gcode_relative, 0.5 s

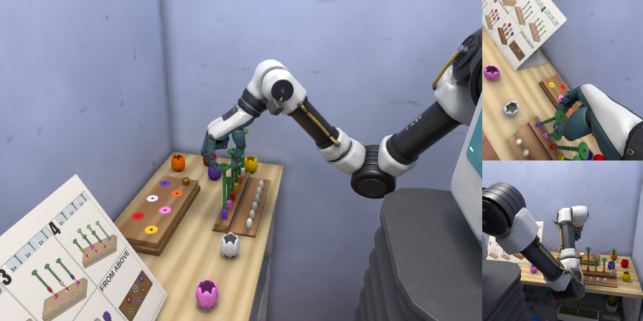R 466 -267 184, 0 0 -100, 93 38 0, 23, tips 15 28 124, 24 65 126, 6 66 126, -10 40 65, -21 39 59. Base. Camera 292 452 597, 16 -86 -48, -98 -20 3

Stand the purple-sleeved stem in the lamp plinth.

G91 G1 X12.5 Y-6.9 Z35.1 A0.0 B0.0 C-1.8 S7.8
M100 (index) 0.3 -1.0 -0.8
M100 (ring) -0.5 0.5 -1.6
M100 (little) -0.4 1.1 -2.1
